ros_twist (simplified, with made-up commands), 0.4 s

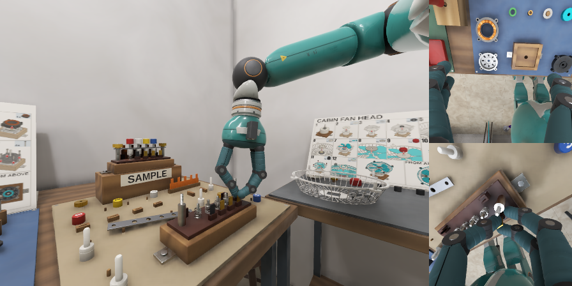R 346 -327 58, 2 13 -99, -57 -81 -12, 0, tips 0 -7 143, 12 13 147, -12 2 142. L 423 286 272, 0 0 -100, 0 -100 0, 126, tips 0 75 145, 12 -74 147, -12 -74 147. Base. Head -46 1. Camera 159 -65 160, 70 -72 -2, -72 -70 0

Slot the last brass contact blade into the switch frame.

right_twist: {linear: {x: 0.001, y: 0.006, z: -0.004}, angular: {x: -0.22, y: 0.01, z: 0.00}}
right_gripper: {position: 0.000}
right_thumb: {thumb_x: 0.000, thumb_y: 0.000, thumb_z: 0.000}
right_index: {index_x: 0.000, index_y: 0.000, index_z: 0.000}
right_middle: {middle_x: 0.000, middle_y: 0.000, middle_z: 0.000}
left_twist: {linear: {x: 0.000, y: 0.000, z: 0.000}, angular: {x: 0.00, y: 0.00, z: 0.00}}
left_gripper: {position: 0.126}
left_thumb: {thumb_x: 0.000, thumb_y: 0.000, thumb_z: 0.000}
left_index: {index_x: 0.000, index_y: 0.000, index_z: 0.000}
left_middle: {middle_x: 0.000, middle_y: 0.000, middle_z: 0.000}
cmd_vel: {linear: {x: 0.000, y: 0.000}, angular: {z: 0.000}}
head: {pan: 0.00, tilt: 0.00}
